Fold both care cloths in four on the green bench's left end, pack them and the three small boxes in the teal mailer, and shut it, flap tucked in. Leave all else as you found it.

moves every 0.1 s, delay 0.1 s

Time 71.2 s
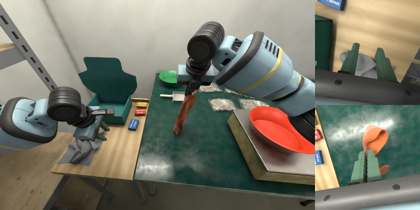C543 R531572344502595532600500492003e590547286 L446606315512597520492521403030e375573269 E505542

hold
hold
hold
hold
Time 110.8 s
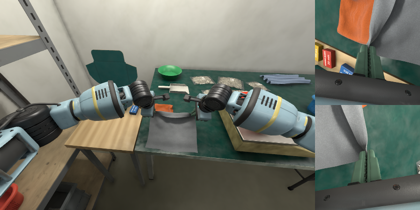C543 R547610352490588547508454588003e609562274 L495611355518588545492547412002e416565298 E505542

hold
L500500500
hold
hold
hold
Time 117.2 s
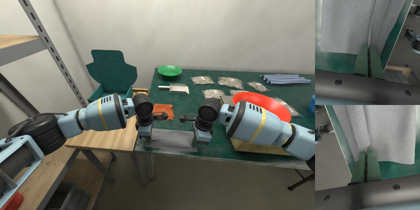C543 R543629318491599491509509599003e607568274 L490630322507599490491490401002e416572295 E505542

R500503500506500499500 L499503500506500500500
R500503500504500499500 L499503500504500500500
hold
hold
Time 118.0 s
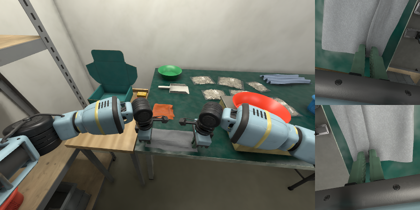C543 R543629318493600501509499600010e609567272 L490630322507600500491500400010e414572295 E505542

hold
R500501498499500500506 L500502499500500500508
L500502498
R500501499500500500505 L500501498500500500505
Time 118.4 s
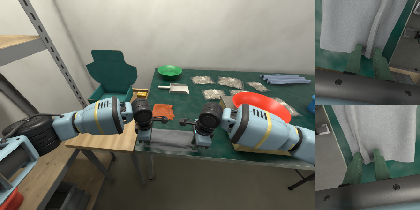C543 R543629317493600500509500600022e610568272 L489630322507600500491500400022e414572295 E505542

R500500499
R500500499
L500501499
hold
hold
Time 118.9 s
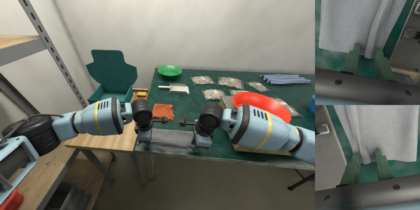C543 R543629317493600501509500600027e610568272 L489630321507600500491500400026e414572295 E505542

hold
R500501501500500500505 L500501500499500500505
R500501502500500500509 L500501501499500500510
R500500503 L500501502500500500500
R501500503500500500505 L500501503500500500505
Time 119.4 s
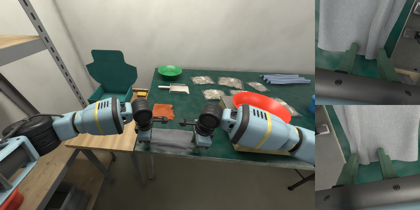C543 R543629317493600501508500600036e610568272 L489631322507600499491500400036e414572295 E505542

R501501503 L500501504
R500501503500501501505 L500501504500500500505
R500501503 L500501504
R500501503500500500500 L500501503
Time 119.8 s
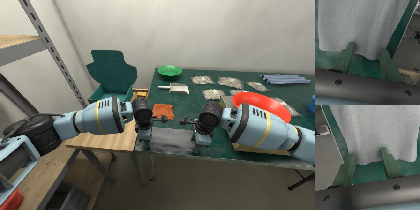C543 R543629319493600501509500600046e609568272 L489631323507600499491499400046e414572295 E505542

hold
hold
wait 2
R501497501 L500498502
R501492501500501500500 L500493502
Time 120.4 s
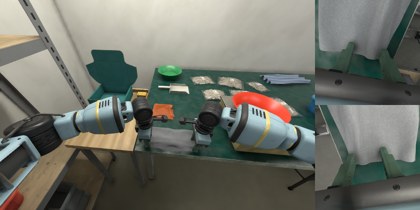C543 R544629319493600501509500600046e609567273 L489630323507600499491499400046e415572295 E505542

R500486501 L499487501
R500483500500502500500 L498483500
R501485501500505500500 L496482500
R501489502500509500497 L494484500500499499500
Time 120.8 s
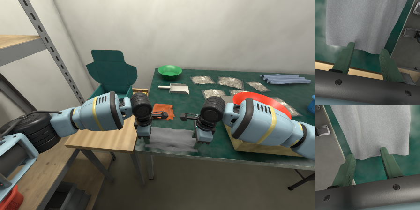C543 R544622319493600501513500599046e610565273 L488624324507600499491500400046e413569296 E505542

R500493502499513499500 L490484500500498498500
R500495502499516499500 L485484499500498498500
R500495502500518500500e500496501 L481485498500498498500
R501496502500518500500 L477487498500498497500
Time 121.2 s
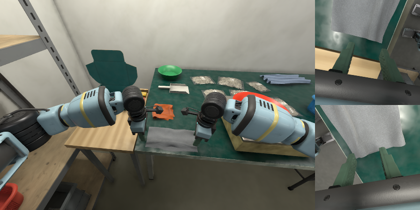C543 R544619320494600502536500593043e610564273 L482617323510599500494500400046e406566294 E505542

R501497503500518499500 L474488498499498497500e473492490
R500498503500518499497 L472490497499498498500
R500498503500518500500 L471491498500498498500
R500498502500518500500 L471493499500498497500
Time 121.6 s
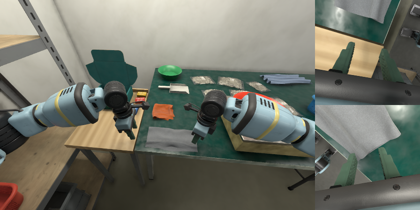C543 R544618321495600503558500582040e609563274 L472612322514599500497500400046e397564290 E505542

R500499503500518499500 L472496500500498497500
R500500503499518499497 L473498501500498498500
R500501502499518500500 L475499502500497498500
R500501502499517500500 L476499502500497498500
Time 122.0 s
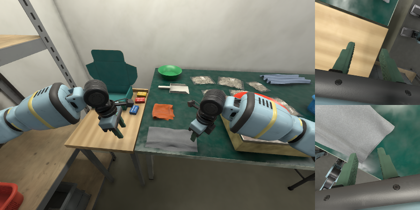C543 R544618323497600504581500559037e608565274 L458610323518598501501500400046e384563281 E505542

R500502502499517500500e498500501 L476500502500496498500
R500503503499518501500 L476501502500496498500
R500504503499518501500 L476500502500496498500
R500505502498518500497 L476500503500496498500
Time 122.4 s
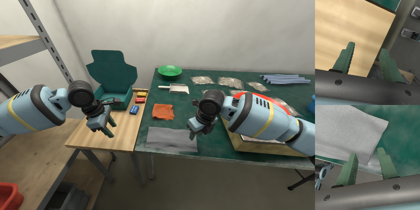C543 R544619324497600503592502538037e607565275 L449611323521598502506500400046e378562276 E505542

R500506502498518500500 L476500503500496498500
R499507503499517500500 L476500503500496498500
R499507502499516500500 L479500504500496498500
R499506502499515501500 L481500503500497499500
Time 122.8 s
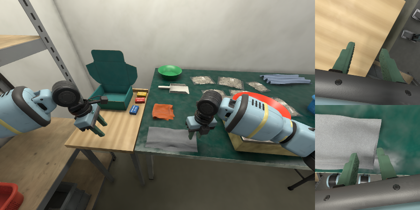C543 R544622325497600501599503512034e606568275 L438610325524597503513500401046e372561270 E505542

R500506502499512501500 L484500503500497499500e492494491
R500505501500509500500 L487500503
R500503501500507500500e499499501 L490500502500499499500
R499502501500505500500 L493500501500499499500
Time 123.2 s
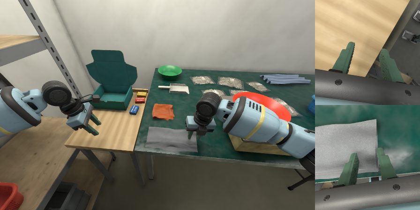C543 R544624325496600501600504493034e605569275 L431611326526597504516500401046e368559265 E505542

hold
hold
hold
R501504500499503500500
